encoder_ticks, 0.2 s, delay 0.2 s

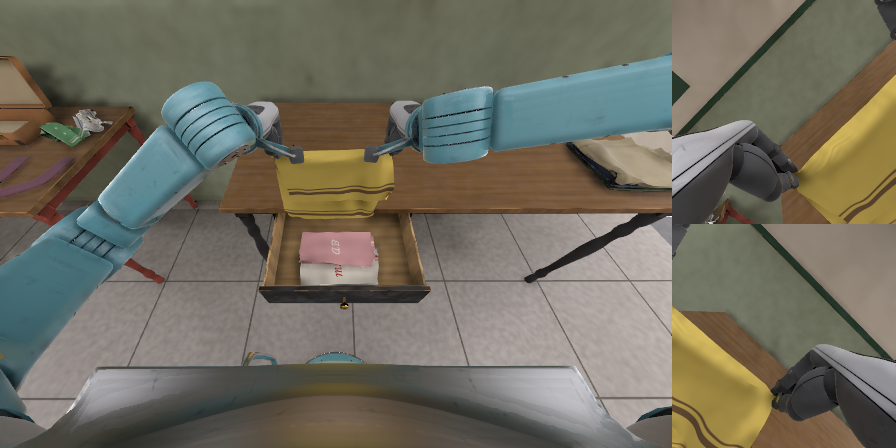R joints 113 37 -109 125 39 -78 100, 519 -116 1110, 34 0 -94, 94 0 34, 0, tips 14 42 123, 22 50 126, 5 42 122. L joints 60 28 -49 126 16 -102 57, 516 121 1110, 34 0 -94, -94 0 -34, 0, tips 15 -37 124, 21 -48 125, 5 -45 122. Torso joints 354. Base. Head 0 55. Camera 125 0 1399, 57 0 -82, 0 -100 0
3333,2465,813,3468,2489,1161,3182,0,14,42,123,22,50,126,5,42,122,2726,2366,1489,3477,2231,889,2691,0,15,-37,124,21,-48,125,5,-45,122,354,0,0,2048,2047,2674

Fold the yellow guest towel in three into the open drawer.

3333,2465,813,3468,2489,1160,3182,0,20,76,104,18,25,112,5,36,118,2726,2367,1489,3477,2231,889,2691,0,21,-73,105,17,-22,110,5,-37,118,354,0,0,2048,2047,2673
